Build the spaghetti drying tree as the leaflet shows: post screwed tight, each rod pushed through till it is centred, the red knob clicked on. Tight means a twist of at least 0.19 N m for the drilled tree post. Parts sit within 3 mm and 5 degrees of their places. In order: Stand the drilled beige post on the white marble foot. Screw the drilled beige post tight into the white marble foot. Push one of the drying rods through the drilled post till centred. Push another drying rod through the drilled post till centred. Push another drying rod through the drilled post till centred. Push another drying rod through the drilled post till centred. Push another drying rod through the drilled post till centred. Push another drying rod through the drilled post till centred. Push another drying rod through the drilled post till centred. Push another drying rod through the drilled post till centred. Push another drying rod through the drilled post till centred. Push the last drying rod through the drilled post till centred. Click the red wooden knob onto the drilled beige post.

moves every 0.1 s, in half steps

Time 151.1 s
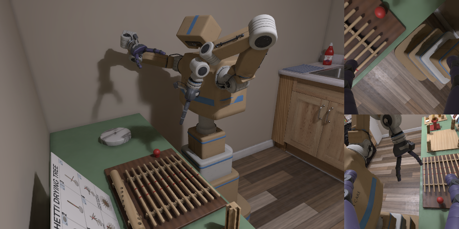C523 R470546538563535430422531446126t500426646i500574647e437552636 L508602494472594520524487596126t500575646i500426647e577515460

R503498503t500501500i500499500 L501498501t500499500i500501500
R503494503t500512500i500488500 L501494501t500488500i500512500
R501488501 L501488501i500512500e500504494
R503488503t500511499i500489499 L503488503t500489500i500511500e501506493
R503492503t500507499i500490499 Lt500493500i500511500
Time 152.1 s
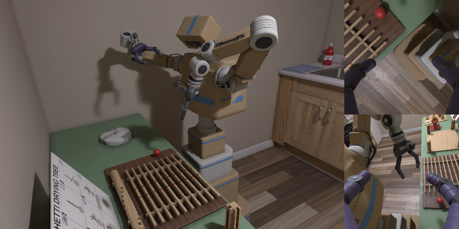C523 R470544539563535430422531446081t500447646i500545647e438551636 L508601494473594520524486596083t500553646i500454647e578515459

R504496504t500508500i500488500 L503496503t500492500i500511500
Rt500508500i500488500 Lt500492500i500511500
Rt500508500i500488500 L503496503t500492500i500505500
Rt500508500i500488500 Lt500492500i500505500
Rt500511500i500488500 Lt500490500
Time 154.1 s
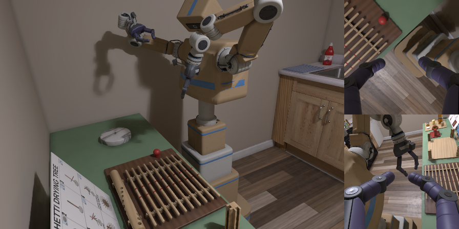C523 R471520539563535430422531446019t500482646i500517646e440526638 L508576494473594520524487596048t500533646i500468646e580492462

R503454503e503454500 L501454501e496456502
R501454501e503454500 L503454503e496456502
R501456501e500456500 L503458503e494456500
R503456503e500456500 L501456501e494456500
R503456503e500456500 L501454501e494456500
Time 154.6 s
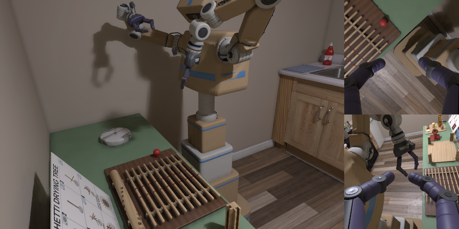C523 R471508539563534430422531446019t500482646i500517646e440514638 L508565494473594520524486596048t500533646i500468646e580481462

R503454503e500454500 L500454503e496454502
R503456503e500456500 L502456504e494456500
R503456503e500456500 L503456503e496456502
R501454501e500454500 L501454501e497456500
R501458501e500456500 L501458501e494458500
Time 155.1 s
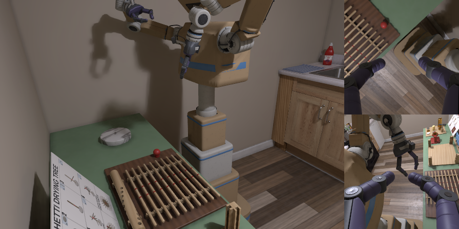C523 R470497539563534430422531445019t500482646i500517646e440503639 L508554494473594520524487596048t500533646i500468646e580469462

R503456503e501456501 L501456501e496456499
R503456503e501456501 L503456503e494456500
R503460503e499458501 L503460503e493456499
R503470503e499466501 L501470501e489462498
R503482503e499480501 L501482501e491476498
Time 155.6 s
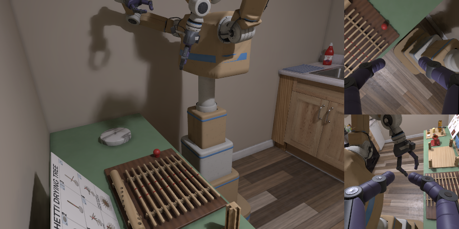C523 R471488539563535430422531445019t500482646i500517646e440492639 L508545494473594520524486596048t500533646i500468646e579458462

R500490503e500490500
hold
hold
hold
B500501499
B500504492
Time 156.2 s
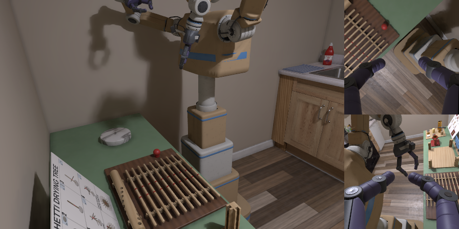C523 R470488539562534430422531446019t500482646i500517646e440491640 L508544494473594520524487596048t500533646i500468646e578457462

B499509481
B499516470
B499522458
R507498495 B498528447
B498532439
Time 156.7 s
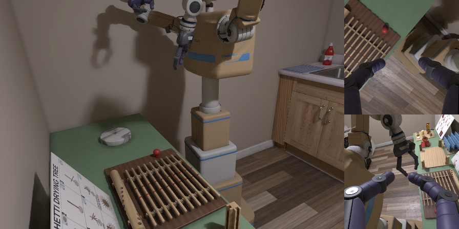C523 R471488541552534422415531457019t500482646i500517646e454491644 L502544491476594524537487592048t500533646i500468646e569457451

B499537430
B499539425
B499541421
B499541420
B499543418
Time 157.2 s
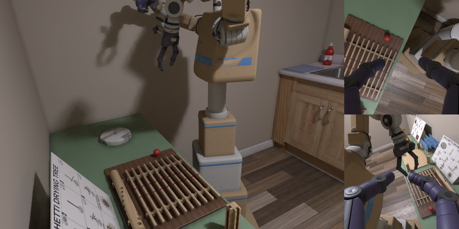C523 R474488543528534410406531483019t500482646i500517646e484491647 L489544487483594529562487578048t500533646i500468646e543457430

B499542420
B499539425
B498536430
B498532438
B499527447
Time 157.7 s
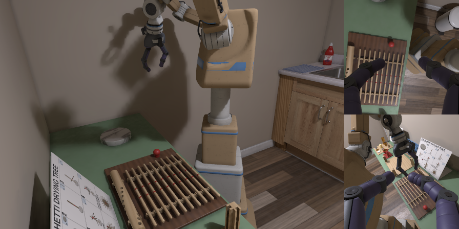C523 R477488544504535406405531507019t500482646i500517646e515491643 L477544486491594533579486560048t500533646i500468646e514457418

B499522457
B499516469
B499511480
hold
hold
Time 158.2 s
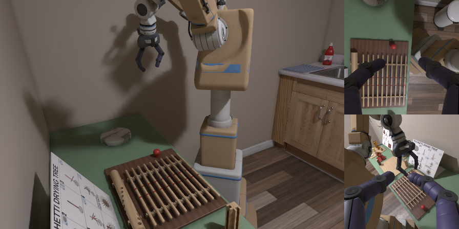C523 R477488545497535406406531515019t500482646i500517646e526491639 L473544487494594533584486553048t500533646i500468646e502457415

hold
hold
hold
hold
R504498498
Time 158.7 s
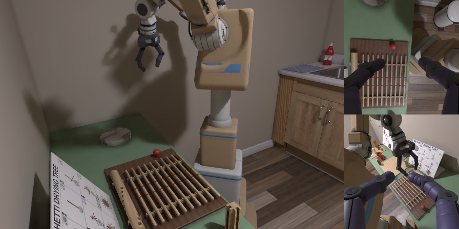C523 R477488545497535406406531515019t500482646i500517646e525491639 L473544487494594533584486553048t500533646i500468646e503457415

R502502498498500498500
R500506494496502496500
R498512488494502492500
R495516484492504488500
R491520480488504486500
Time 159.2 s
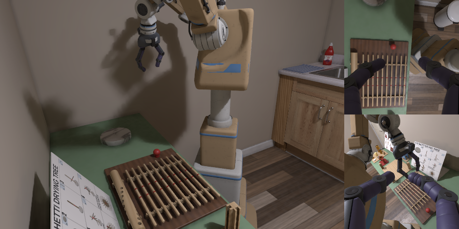C523 R476491542497530405409538515019t500482646i500517646e524495639 L473544487494594533584487553048t500533646i500468646e503457415

R489524476483506483500
R491526474481506479500e478564497
R491526472477508475500e478576493
R489526472473510473500e484584491
R489526474469512467500e488592490
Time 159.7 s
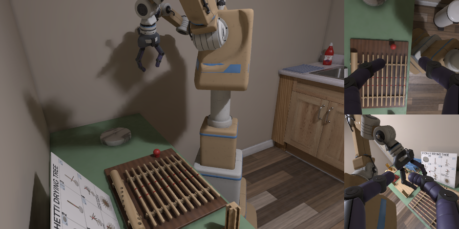C523 R472498535495511401421560511019t500482646i500517646e519511638 L473544487494594533584486553048t500533646i500468646e503457415

R487524478467514463500e496600486
R485522484463516459500e501606482
R484520491458516455500e513610480
R480522501454518452500e523614475
R476524513452522448500e535616471
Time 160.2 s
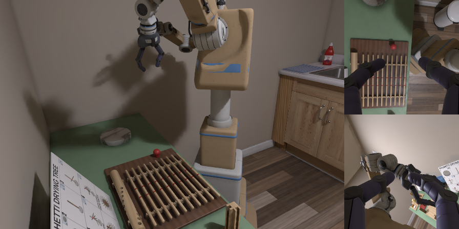C523 R467503532481484403448585496019t500482646i500517646e521539633 L473544487494594533584486553048t500533646i500468646e503457415

R471526527450524444500e549616468
R469532541446524442500e559612462
R468544555444526438500e573608457
R468554569444528436500e582600453
R473566579442530436500e592588451
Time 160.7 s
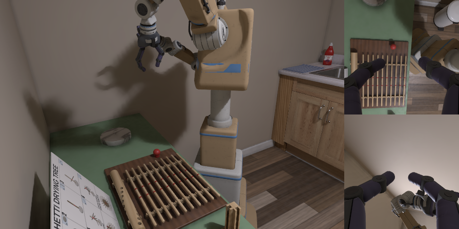C523 R456514547441462429497589455019t500482646i500517646e537567624 L473544487494594534584486553048t500533646i500468646e503457415

R479584589442532434500e600580446
R489596596442532436500e606566446
R499608600442534436500e610552444
R513616600446536438500e610538444
R529618595450536442500e604526446
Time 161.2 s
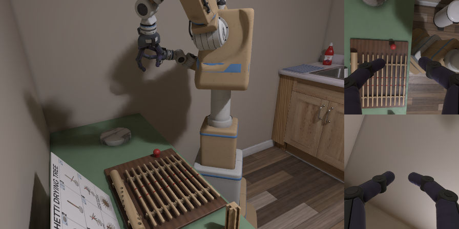C523 R455542573407480468519549415019t500482646i500517646e565582611 L474544487494594533584486553048t500533646i500468646e502457415

R543624595450536444500e606516446
R555620586452536448500e600506448
R563612578458536451500e590496453
R568604568464534457500e581490457
R572594560469532461500e573486459
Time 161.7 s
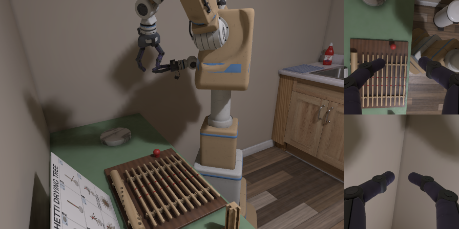C523 R470574595401517499502507400019t500482646i500517646e591583599 L474544487494594533584486553048t500533646i500468646e502457415

R572580550473530465500
R569566542477528471500
R561552534481524477500
R551542526485518480500
R539528519489512484500
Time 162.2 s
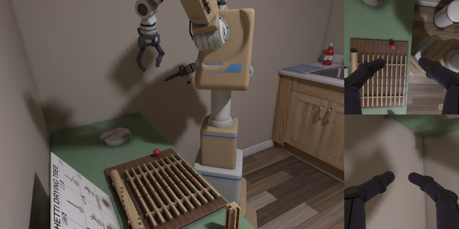C523 R486590605410541514481490402019t500482646i500517646e605578593 L474544487494594533584486553048t500533646i500468646e502457415

R526516511494508490500
R514508506
hold
R502498500
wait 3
L496494498502494498500
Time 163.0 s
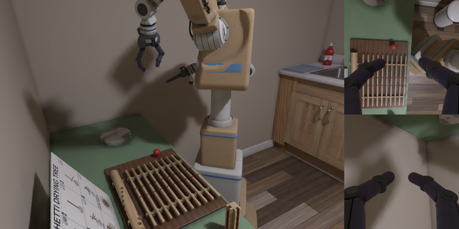C523 R489592606411544515478489403019t500482646i500517646e608577592 L473544487494594533584487553048t500533646i500468646e502457415

L484492497508484496500
L472488495514474494500e503512480
L458484489518464489500e507514476
L445480480522454485500e509520468
L431480470527442481500e509530458
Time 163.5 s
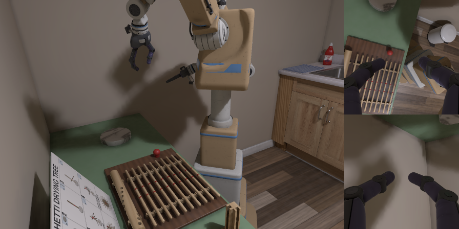C523 R489592606411544515478489403019t500482646i500517646e608577593 L464541485492590543565472570048t500533646i500468646e503461410

L420486457533434479500e510538454
L414492441537428475500e512544450
R502496500500502500500 L411502423537424471500e510552450
L411518407539420465500e508558450
L414540391541416461500e506566452
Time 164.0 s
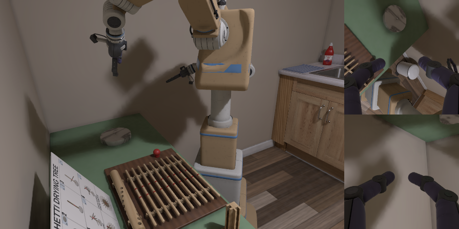C523 R489592606412544516477489403019t500482646i500517646e607577592 L441541468478576561502437578048t500533646i500468646e505473397

L424562379541416459500e506572454
L442586376539420457500e505578458
L460612373536420451500e503584462
L482632379534424449500e499584470
L502646388530428449500e501582476
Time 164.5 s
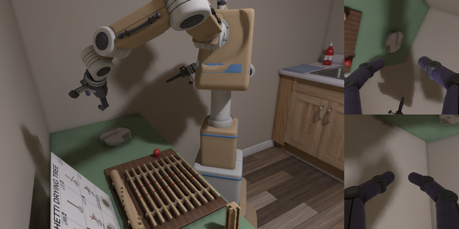C523 R488592606412544516477489403019t500482646i500517646e607577592 L426566436462566565431433528048t500533646i500468646e506494386

L521654401524434449500e499584482
L539656417520442449500e494580490
L552654432516450451500e492572494
L562644444510456456500e490566502
L565628456505462460500
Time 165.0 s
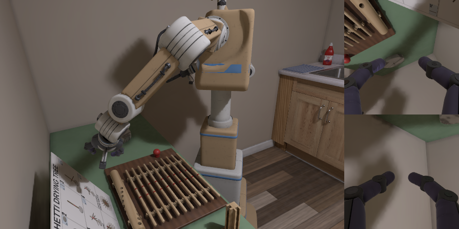C523 R488592606412544516477489403019t500482646i500517646e607577592 L436606414462572558407471476048t500533646i500468646e505514384

R504498502 L563610466503470464500
L559594474501476468500
L551576478499480474500e492538508
L543558484497484478500e488526508
L530538491497490484500
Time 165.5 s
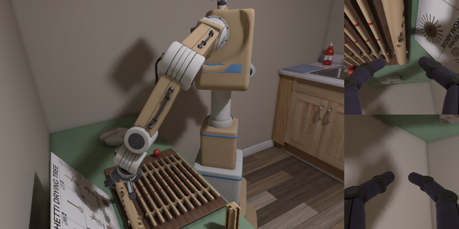C523 R489592606412544516477489403019t500482646i500517646e608577592 L450630407471580553410496456048t500533646i500468646e502526386

L524526493498494490500
L514512496498498496500
hold
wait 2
L502496502
hold
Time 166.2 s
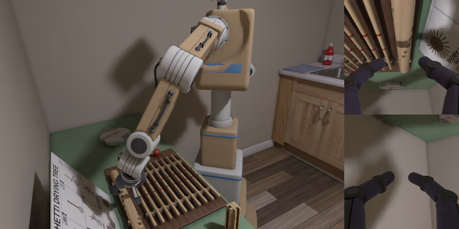C523 R489592606412544516477489403019t500482646i500517646e607577592 L452634406473582551411500454048t500533646i500468646e502528386

L502496504
hold
hold
hold
L498514502
L496530504500500498500
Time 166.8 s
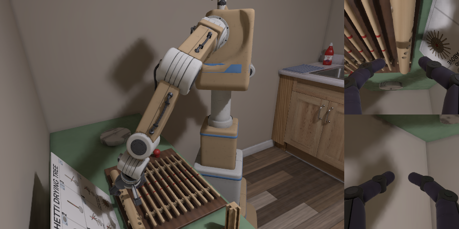C523 R489592606412544516477489403019t500482646i500517646e607577592 L452637406474582551411500454048t500533646i500468646e501529387

L498524504
hold
hold
L502496502
L500500504
L492518514
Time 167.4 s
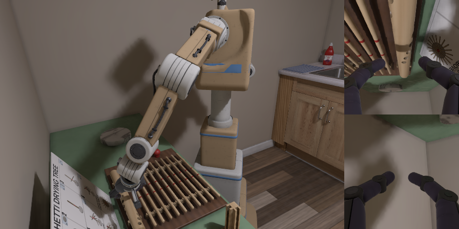C523 R489592606412544516477489403019t500482646i500517646e607577592 L452639407474582551411501454048t500533646i500468646e500533388

L485536525500498502500
L481542529
L483538529
L487532524
L493526520
